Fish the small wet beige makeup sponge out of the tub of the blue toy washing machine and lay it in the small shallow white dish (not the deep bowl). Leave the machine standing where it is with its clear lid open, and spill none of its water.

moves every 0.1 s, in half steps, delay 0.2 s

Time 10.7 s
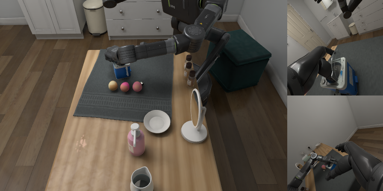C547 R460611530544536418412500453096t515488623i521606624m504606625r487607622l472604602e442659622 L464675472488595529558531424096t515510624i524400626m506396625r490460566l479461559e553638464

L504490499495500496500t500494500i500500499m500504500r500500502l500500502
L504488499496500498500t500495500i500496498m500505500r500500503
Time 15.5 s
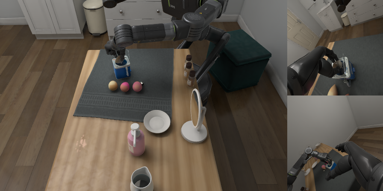C547 R460611530544536418412500453096t515488623i521606624m504606625r487607622l472604602e442659622 L469662465502599510558507419020t516471624i523436625m506436625r490459562l479460556e551624465

L502466499
L503486500
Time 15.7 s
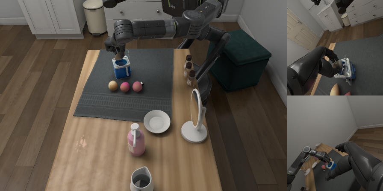C547 R460611530544536418412500453096t515488623i521606624m504606625r487607622l472604602e442659622 L469656464502599510558507419020t516471624i523436625m506436625r490459562l479460556e550621466

L503494500
hold
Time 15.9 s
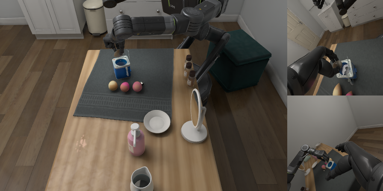C547 R460611530544536418412500453096t515488623i521606624m504606625r487607622l472604602e442659622 L469652464502599510557507418020t516471624i523436625m506436625r490459562l479460556e549619467

hold
L512492486497498502500
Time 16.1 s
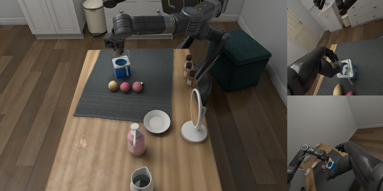C547 R460611530544536418412500453096t515488623i521606624m504606625r487607622l472604602e442659622 L469652464502599510558507419020t516471624i523436625m506436625r490459562l479460556e548619467

L524486468494494505500e523488483
L537484446488486507500e552484469
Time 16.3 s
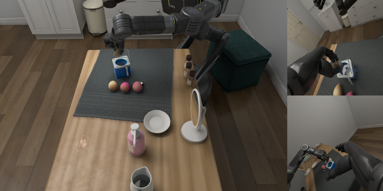C547 R460611530544536418412500453096t515488623i521606624m504606625r487607622l472604602e442659622 L469652464502599510558507418020t516471624i523436625m506436625r490459562l479460556e549619467

L545488432480478510500e571484458
L548492427475474511500e584488458
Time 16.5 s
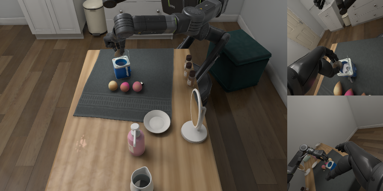C547 R460611530544536418412500453096t515488623i521606624m504606625r487607622l472604602e442659622 L471651460500600507560505420020t516471624i523436625m506436625r490459562l479460556e554617464

L548494427474472512500
L547498428474472512500
